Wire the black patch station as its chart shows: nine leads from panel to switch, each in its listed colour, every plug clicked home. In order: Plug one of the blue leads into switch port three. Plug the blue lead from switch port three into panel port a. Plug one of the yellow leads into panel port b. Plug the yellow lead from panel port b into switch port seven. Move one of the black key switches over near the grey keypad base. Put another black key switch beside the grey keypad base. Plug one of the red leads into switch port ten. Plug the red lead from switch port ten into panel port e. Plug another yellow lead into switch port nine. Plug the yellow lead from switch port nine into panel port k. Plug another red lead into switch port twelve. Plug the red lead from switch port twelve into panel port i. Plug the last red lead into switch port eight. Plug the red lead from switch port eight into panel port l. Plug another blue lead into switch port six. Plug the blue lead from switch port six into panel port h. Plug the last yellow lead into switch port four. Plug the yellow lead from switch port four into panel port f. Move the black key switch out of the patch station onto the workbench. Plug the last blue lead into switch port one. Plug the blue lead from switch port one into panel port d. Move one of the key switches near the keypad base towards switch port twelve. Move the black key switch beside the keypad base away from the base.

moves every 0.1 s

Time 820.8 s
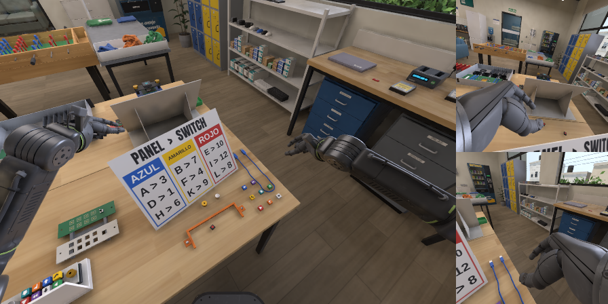C549 R556614356444579525540500592018t513518605i513561605m505536562r492533555l482533550e619584265 L423585351551562560576500435012t513478604i513443605m506463562r492466555l482467550e391599251 E500548

R500499499
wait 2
Ri500501500
Rt499495501i499507501
Rt499485501i499516501
Rt500477500i500523499
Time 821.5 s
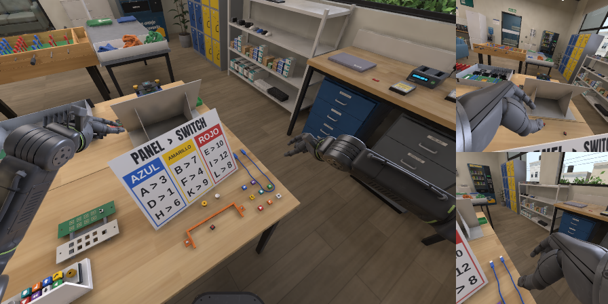C549 R556614356444579525540500592033t512509606i512572607m505536562r492533555l482533550e619584265 L423585351551562560576500435012t513478604i513443605m506463562r492466555l482467550e391599251 E500548

Rt500477497i501521497
Rt500485497
hold
hold
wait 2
R499509500499501498500t501508500i500491500
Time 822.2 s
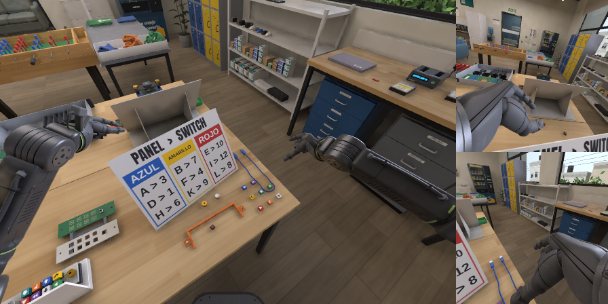C549 R556615356444579525540500592060t512490603i513589604m505536562r492533555l482533550e619584265 L423585351551562560576500435012t513478604i513443605m506463562r492466555l482467550e391599251 E500548

R497521501498503496500t501512497i500485493
R495535503497504494500t500515490i500484488
R493544504496506492500t500513487i500489488
R492554505495507491500t500511490i501490493
R492559505495508490500t501511495i501489498e471528513
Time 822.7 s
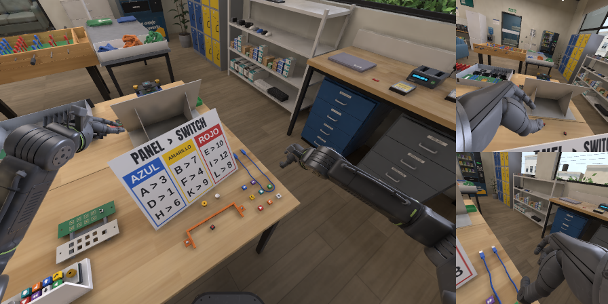C549 R554633359454586524547501588027t513511591i513566591m505536562r492533555l482533550e613592268 L423585351551562560576500435012t513478604i513443605m506463562r492466555l482467550e391599251 E500548

R492559505494508490500t501510499i501489500e470526514
R492555505495507490500t501509499i500495500
R493548504495506491500t500504500i500499500
R494541504496505492500t499498499i500498499m500500499r500500499
R495533503497505494500t499495500i500498500m500501500r500501500
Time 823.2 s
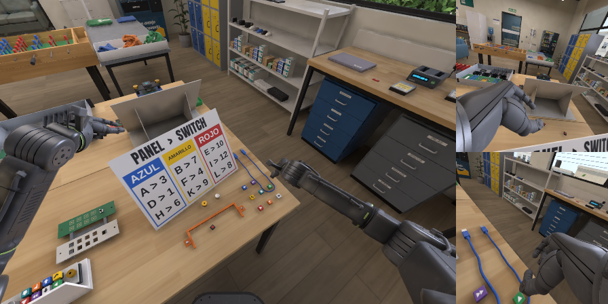C549 R551655361468593520555501583016t514519590i514558591m505536562r492533555l482533550e601602273 L423585351551562560576500435012t513478604i513443605m506463562r492466555l482467550e391599251 E500548

R497526502497504495500t500502500m500501500
R498516500t501503501m500500501r500500501
Rt501504500
Rt500500499i500498499
Rt500503499i501495499m500500498r500500498l500500499
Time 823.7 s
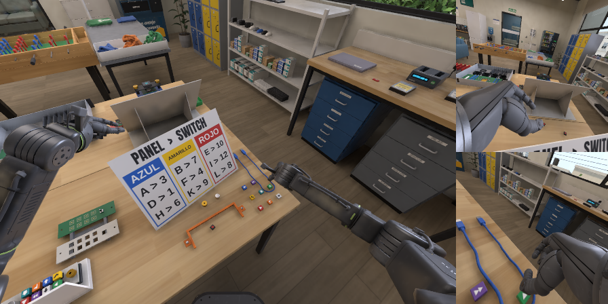C549 R550661361472594519557501582013t514521590i514556591m505537563r492534556l482533550e596605274 L423585351551562560576500435012t513478604i513443605m506463562r492466555l482467550e391599251 E500548

Rt500499500i500499500m500500499r499500500l500500501
R500500500t500503500i500498500m500500499r500500499l500500499
R498505504500501500500t500500501i499502501m500500501r500500501l500500501
R495511507500502500500
R492516510i500502500
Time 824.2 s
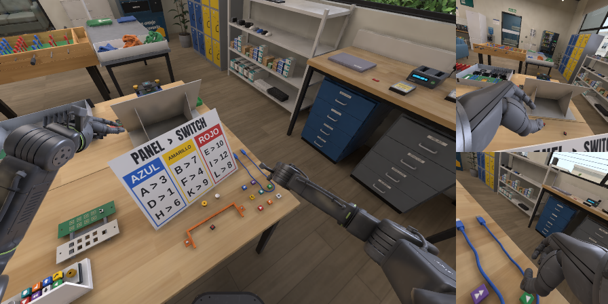C549 R549663363472594519558501581011t514522591i514556592m505536562r492534556l482533550e593606275 L423585351551562560576500435012t513478604i513443605m506463562r492466555l482467550e391599251 E500548

R491519511500502500500i500501500
R493521510501502500500e480505510
R495520507501502500500
R498517503
R499512500
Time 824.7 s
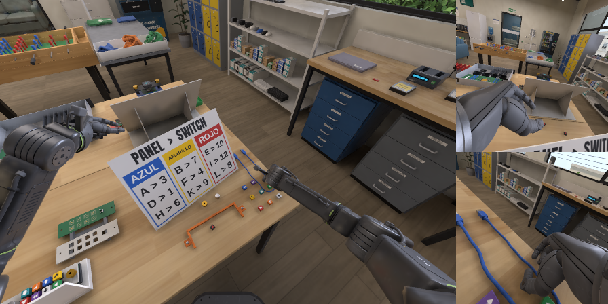C549 R547672367472594521560500580012t514522591i514556592m505537562r492534556l482533550e586608279 L423585351551562560576500435012t513478604i513443605m506463562r492466555l482467550e391599251 E500548

R500507499
hold
hold
Rt500503500i500497500
Rt500505500i500495500
hold
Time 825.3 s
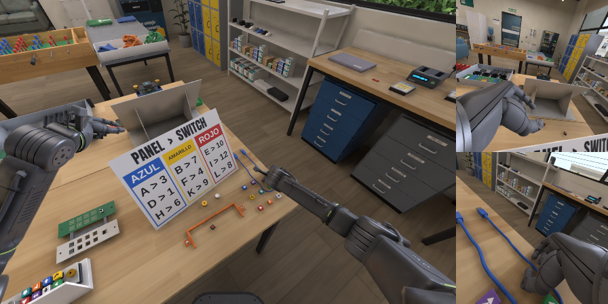C549 R546673367472594521560500580008t514524590i515554592m505537562r492534556l482533550e585609279 L423585351551562560576500435012t513478604i513443605m506463562r492466555l482467550e391599251 E500548

Ri501495500
Ri501495500
Rt500502500i501495500
Rt500502500i500495500
Rt500502500i500495500
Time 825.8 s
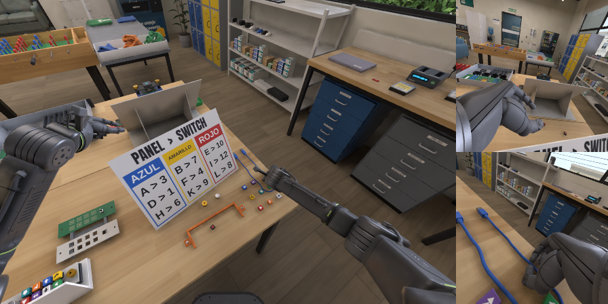C549 R546673367473594521560500580001t515528590i516547592m505537562r492534556l482533550e585609279 L423585351551562560576500435012t513478604i513443605m506463562r492466555l482467550e391599251 E500548

Rt500503501i501495500
Rt500504500i501495499
Rt500504500i501495499
R501501499t499504500
Rt500501499i500498498
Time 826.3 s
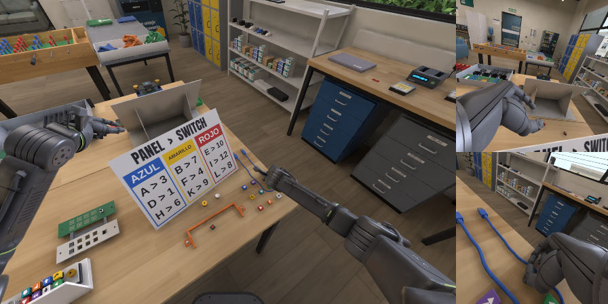C549 R546673367473594521560500580000t515530591i517543593m505537562r492534556l482533550e585609279 L423585351551561560576500435012t513478604i513443605m506463562r492466555l482467550e391599251 E500548

Rt500504498i500495497m500500499r500500498l501500499
Rt500505497i500495496m500500497l501500498
Rt500505498i501495497r500500497
Rm500500497l500500498
Rm500500497r500500498l500500498
Rr500500498
Rm500500497r500500498l501500498
Rr500500498
Rm500500498r500501498l500501498
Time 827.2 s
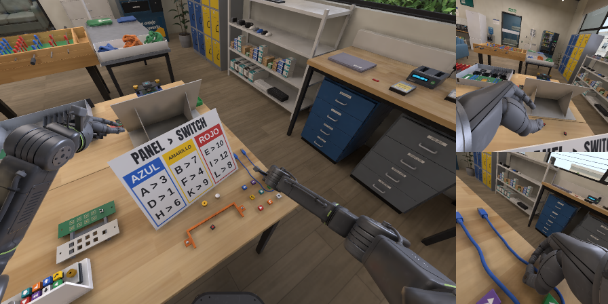C549 R546673367473594521560500580000t515530590i516543592m505537556r492533550l483533546e585609279 L423585351551561560576500435012t513478604i513443605m506463562r492466555l482467550e391599251 E500548

R501500499t500506497i501494496m500501498
R501495499t501508497i502493495r500501498
R501488499m500501498l500501499
R501477499t501507497i502493496
R501468499t500504498i501495497r499501499l500501499
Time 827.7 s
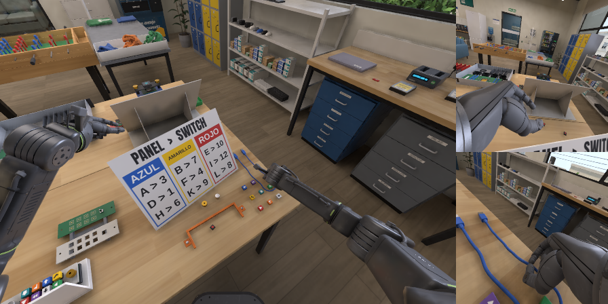C549 R546668367473594521561500580000t515530590i516543592m505538553r492535548l482535544e586608278 L423585351551562560576500435012t513478604i513443605m506463562r492466555l482467550e391599251 E500548

R501462500501500501500t500504499i501496498m500499501r499501500
R500460501i501495497m500499502l500500501e512488505
R500462502501500502500t500505498r500500501e511488506
R500466502i501494496l500499500e509489506
R500472502501500501500m500501499r500500499l500500499e507492504
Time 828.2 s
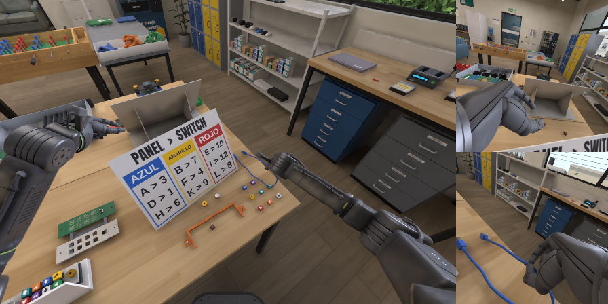C549 R546652368471593522561500580000t514530591i516543592m505537555r491535549l482534544e592604280 L423585351551562560576500435012t513478604i513443605m506463562r492466555l482467550e391599251 E500548

R500477501501500501500
R500486500t501506497r500501499
Rt501507496i502493495r500501499
Rt501508496i502492495m500500499
Rt500505497i501494496
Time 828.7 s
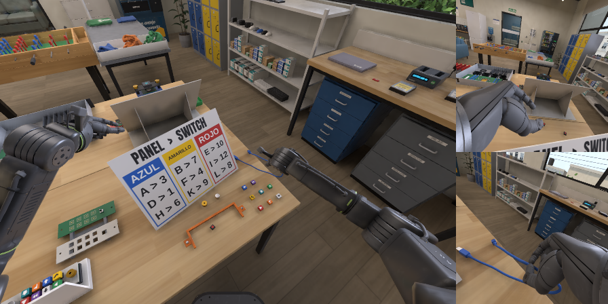C549 R546648368470593523561500579000t515530590i516543592m505538553r491536547l481535543e593602280 L423585351551562560576500435012t513478604i513443605m506463562r492466555l482467550e391599251 E500548

Rt500504498i501496497m500500501
Rm500499502r500499501l501500501
Rr500499502
R500495501m500500502
R500489504501500501500l500499501
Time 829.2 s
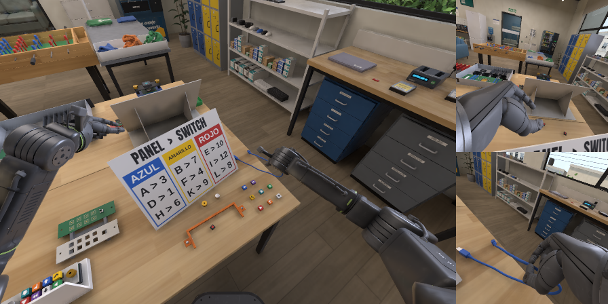C549 R546647369470593523561500579000t515530590i516543592m505537555r492535549l482535544e593602281 L423585351551562560576500435012t513478604i513443605m506463562r492466555l482467550e391599251 E500548

R500479509502500502500m500500501r500500501
R500470513502500503500
R500461517503500504500
R500455520504500505500
R500452522504500506500e499482516
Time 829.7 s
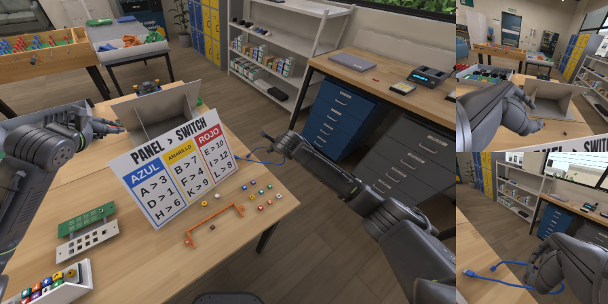C549 R546632376465590526561500579000t515530590i516543592m506537556r492535550l482534545e593598284 L423585351551562560576500435012t513478604i513443605m506463562r492466555l482467550e391599251 E500548

R500450524504500506500e498480518
R499449525505500506500
R499450525505500506500
R500450525505499506500
R500449524505499506500
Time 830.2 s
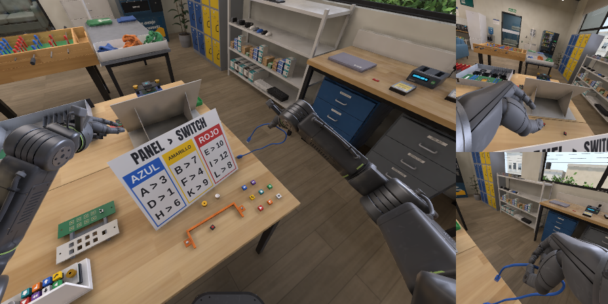C549 R545610388457585532560501580000t515530590i516543592m506537556r492535550l482534545e591590292 L423585350551562560576500435012t513478604i513443605m506463562r492466555l482467550e391599250 E500548

R501448521505498506500
R502447518505498506500e497477514
R503446515505496507500
R505445512505496507500
R506445508505494507500
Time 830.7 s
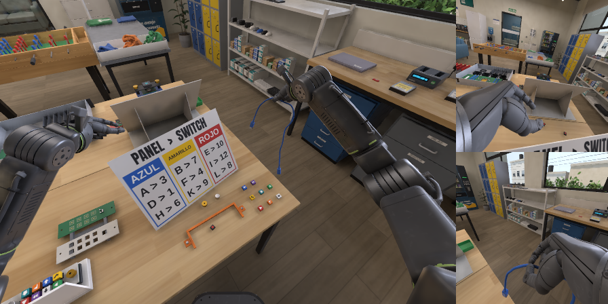C549 R546587396448578535556501583000t515530590i516543592m506537556r492535550l482534545e590581297 L423585350551562560576500435012t513478604i513443605m506463562r492466555l482467550e391599250 E500548

R507444503505493506500
R510447494504492506500i501495497
R514451482504491506500t500505498i501494497r500500499
R517461469503489505500i501493496m500500499r500501498l500501499
R519471458502488504500t501506497m500500498e533498478
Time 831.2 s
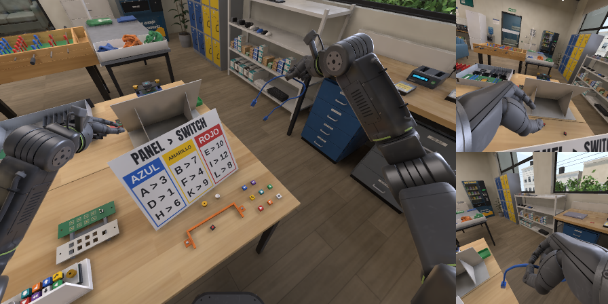C549 R550566390437571532545500590000t515530590i516543592m506537555r492536549l482534544e596575297 L423585350551561560576500435012t513478604i513443605m506463562r492466555l482467550e391599250 E500548

R520482451501488503500t501507497i502492495r500501498l500501498e536502472
R520490448501489503500m500501498e537503467
R519493447501489502500
R519495446500489502500
R519495446500489502500
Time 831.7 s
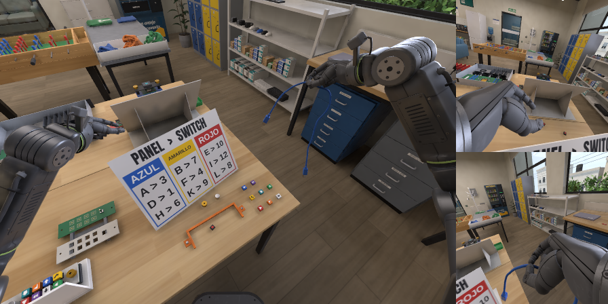C549 R558562367430568522530499595000t515530591i516543592m506538553r492536547l481535543e612576282 L423585350551562560576500435012t513478604i513443605m506463562r492466555l482467550e391599250 E500548

R519496446499489502500
R519495446500488502500
R519495446500488502500
R519496446500489501500
R519496447499489501500
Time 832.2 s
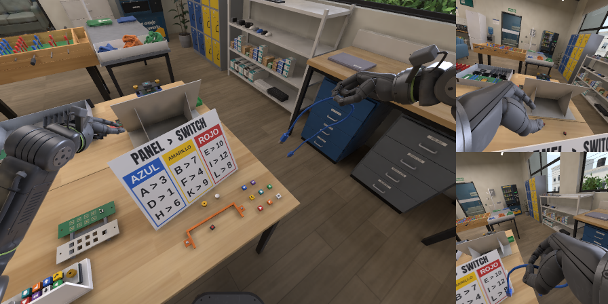C549 R566559344426566511514499599000t515530591i516543592m506538553r492536547l481535543e625572261 L423585351551562560576500435012t513478604i513443605m506463562r492466555l482467550e391599250 E500548

R517496450499490501500
R514495455499490502500
R511496461499491501500
R510497466499492501500
R509499475
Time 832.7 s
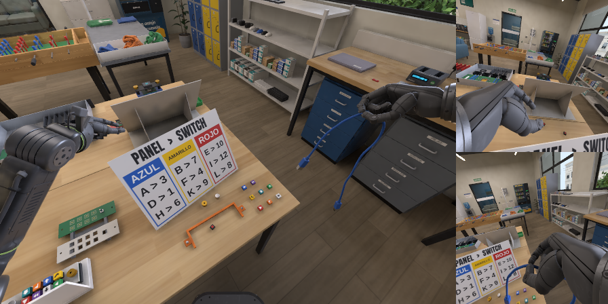C549 R572557327424564501501500600000t515530591i516543592m506538553r492536547l481535543e630570245 L423585351551562560576500435012t513478604i513443605m506463562r492466555l482467550e391599251 E500548

R506500485499497501500
Rt501508496
R501500496500499500500t501507497i502493495
R500500498t500505498i501495497
Rt500504498i501496497m500499501r500500501l501500501
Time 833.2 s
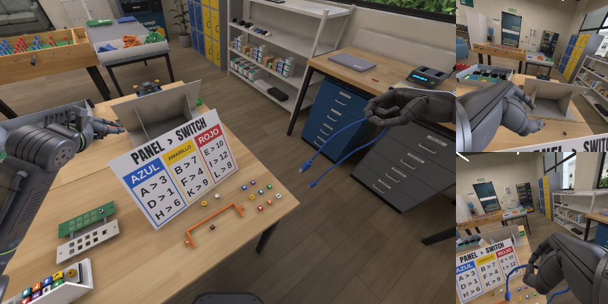C549 R573557324423564500499500600000t515530591i516543592m506538553r492536547l481535543e629575244 L423585351551562560576500435012t513478604i513443605m506463562r492466555l482467550e391599251 E500548

Rm500499502r500499502
Rl501499502
Rm500500502
Rr500500501
hold
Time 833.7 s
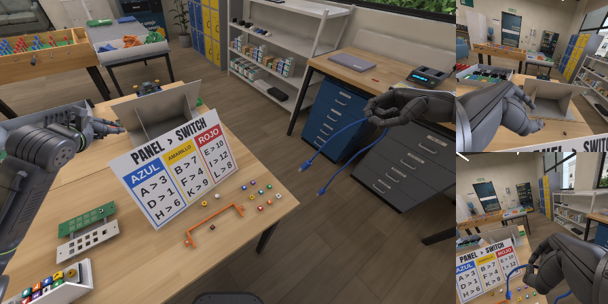C549 R573558324423564499499500600000t515530590i516543592m506537556r492535550l482534545e629575244 L423585351551562560576500435012t513478604i513443605m506463562r492466555l482467550e391599251 E500548

hold
hold
hold
hold
hold
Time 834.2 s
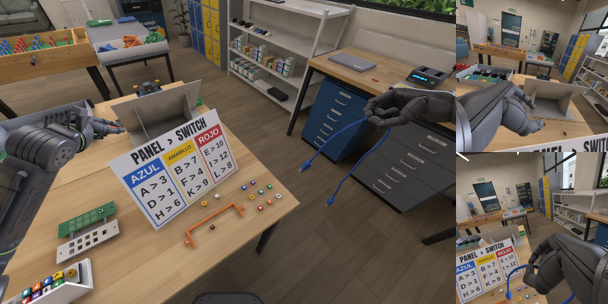C549 R573558324423564499499500600000t515530590i516543592m506537556r492535550l482534545e629575244 L423585351551562560576500435012t513478604i513443605m506463562r492466555l482467550e391599251 E500548

hold
hold
hold
hold
hold
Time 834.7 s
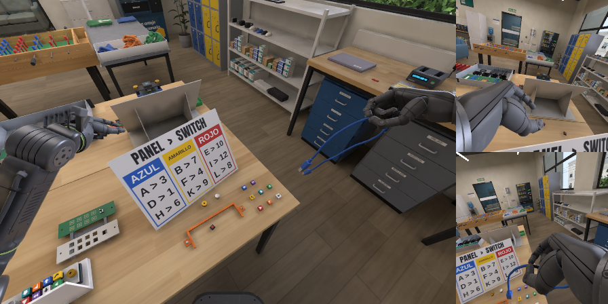C549 R573558324423564499499500600000t515530590i516543592m506537556r492535550l482534545e629575244 L423585351551562560576500435012t513478604i513443605m506463562r492466555l482467550e391599251 E500548

hold
hold
hold
hold
hold
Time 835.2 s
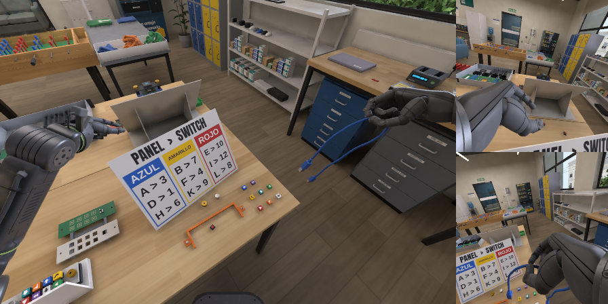C549 R573558324423564499499500600000t515530590i516543592m506537556r492535550l482534545e629575244 L423585351551562560576500435012t513478604i513443605m506463562r492466555l482467550e391599251 E500548

hold
hold
hold
hold
hold
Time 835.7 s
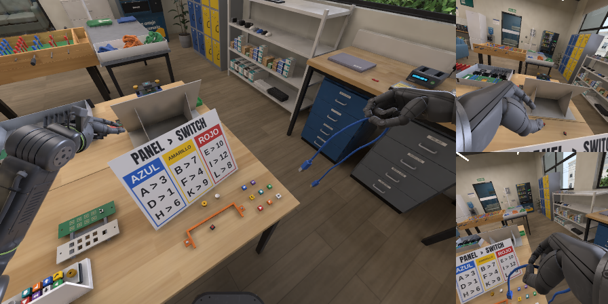C549 R573558324423564499499500600000t515530590i516543592m506537556r492535550l482534545e629575244 L423585351551562560576500435012t513478604i513443605m506463562r492466555l482467550e391599251 E500548

hold
hold
hold
hold
hold
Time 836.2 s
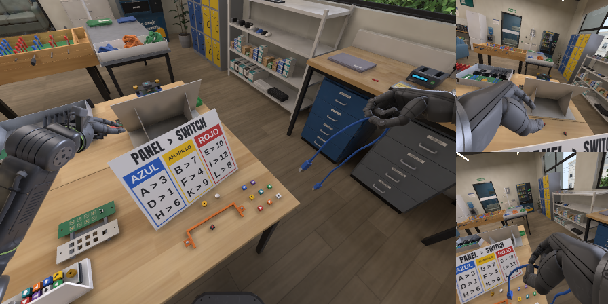C549 R573558324423564499499500600000t515530590i516543592m506537556r492535550l482534545e629575244 L423585351551562560576500435012t513478604i513443605m506463562r492466555l482467550e391599251 E500548

hold
hold
hold
B499502500
B497505501
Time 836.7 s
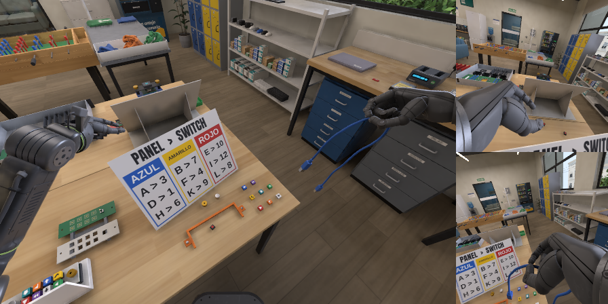C549 R573558324423564499499500600000t515530590i516543592m506537556r492535550l482534545e629575243 L423585351551562560576500435012t513478604i513443605m506463562r492466555l482467550e391599251 E500548

B495510502
B492514503
R496498497 B489519504
B487523505
B485527505
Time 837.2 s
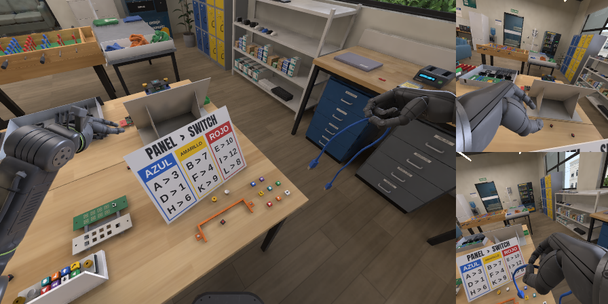C549 R573557324423564500499500600000t515530590i516543592m506537556r492535550l482534545e630575244 L423585351551562560576500435012t513478604i513443605m506463562r492466555l482467550e392599251 E500548

B483531506
B480535507
B478538508
B476541509
B474545509
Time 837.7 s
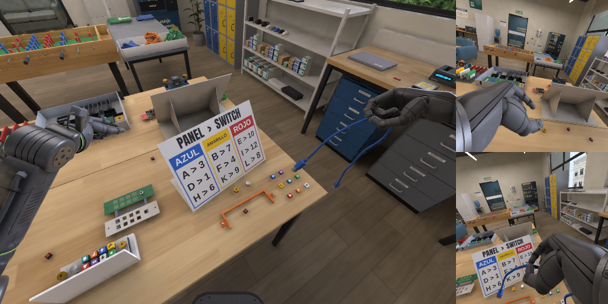C549 R573558324423564499499500600000t515530590i516543592m506537556r492535550l482534545e631575244 L423585351551562560576500435012t513478604i513443605m506463562r492466555l482467550e393599252 E500548

B472549510
B471551510
B470553511
B468556511
B467559512
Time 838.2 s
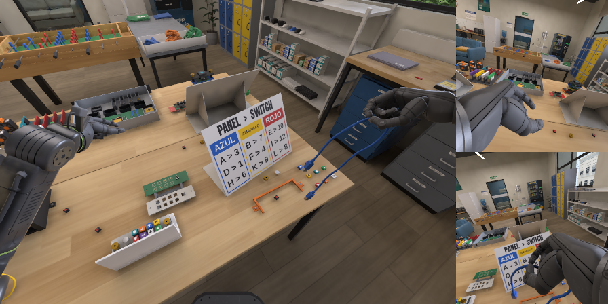C549 R573558324423564499499500600000t515530590i516543592m506537556r492535550l482534545e632575244 L423585351551562560576500435012t513478604i513443605m506463562r492466555l482467550e394599253 E500548

B465560512
B464562513
B464563513
B464564513
B463564513
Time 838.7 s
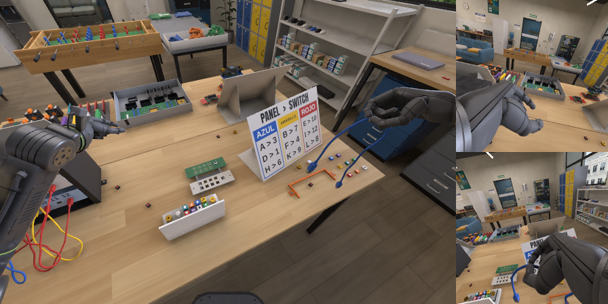C549 R573558324423564499499500600000t515530590i516543592m506537556r492535550l482534545e632575245 L423585351551562560576500435012t513478604i513443605m506463562r492466555l482467550e395599253 E500548

B462565513
B462565514
B463565514
B463565513
B463564512
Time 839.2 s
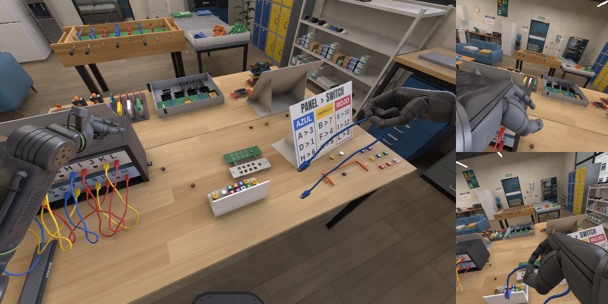C549 R573557324423564499499500600000t515530590i516543592m506537556r492535550l482534545e633575245 L423585351551562560576500435012t513478604i513443605m506463562r492466555l482467550e395599253 E500548

B464563513
B465561513
B466559512
B467557511
B468556511
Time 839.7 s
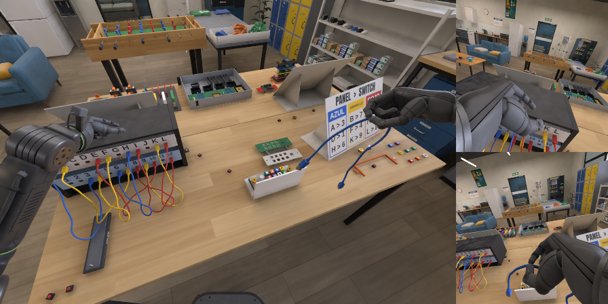C549 R573557324423564500499500600000t515530590i516543592m506537556r492535550l482534545e632575245 L423585351551562560576500435012t513478604i513443605m506463562r492466555l482467550e395599253 E500548

B470553511
B471550511
B473547510
B475545509
B477541508
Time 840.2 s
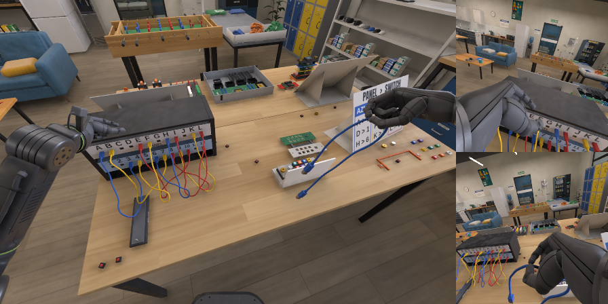C549 R573557324423564500499500600000t515530590i516543592m506537556r492535550l482534545e632575245 L423585351551561560576500435012t513478604i513443605m506463562r492466555l482467550e394599253 E500548

B479537508
B481533507
B483530506
B485526505
B488522504
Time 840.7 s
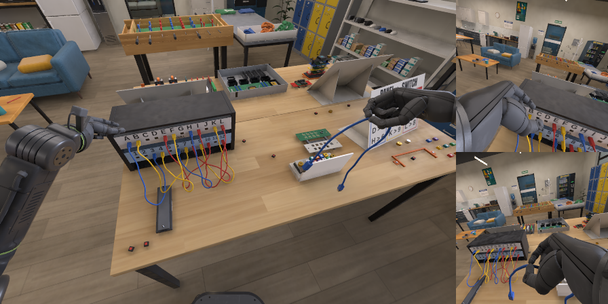C549 R573557324423564500499500600000t515530590i516543592m506537556r492535550l482534545e631574244 L423585351551561560576500435012t513478604i513443605m506463562r492466555l482467550e393599252 E500548

B491517503
B493513503
B495508502
B497504501
hold
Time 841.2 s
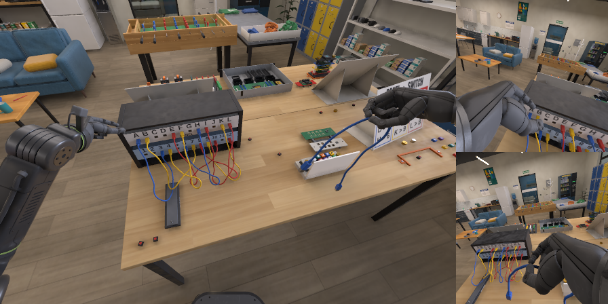C549 R573557324423564500499500600000t515530590i516543592m506537556r492535550l482534545e629574244 L423585351551561560576500435012t513478604i513443605m506463562r492466555l482467550e392599251 E500548

hold
hold
hold
hold
hold
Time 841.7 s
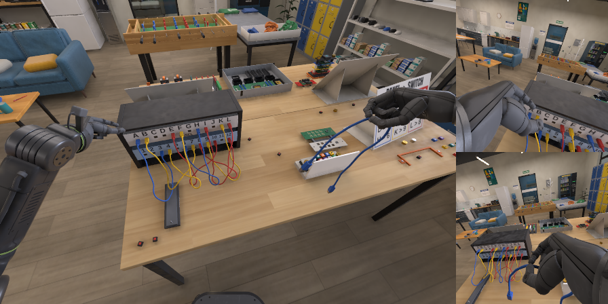C549 R573557324423564500499500600000t515530590i516543592m506537556r492535550l482534545e629575244 L423585351551562560576500435012t513478604i513443605m506463562r492466555l482467550e391599251 E500548

hold
hold
hold
hold
hold
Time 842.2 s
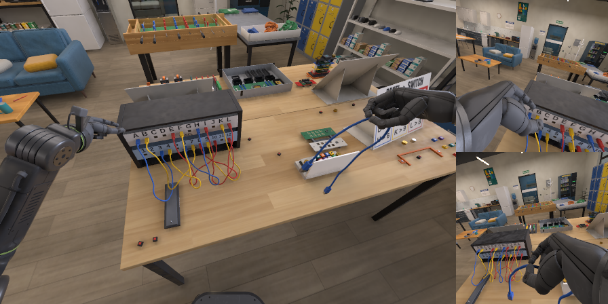C549 R573558324423564499499500600000t515530590i516543592m506537556r492535550l482534545e629575244 L423585351551562560576500435012t513478604i513443605m506463562r492466555l482467550e391599251 E500548

hold
hold
hold
hold
hold
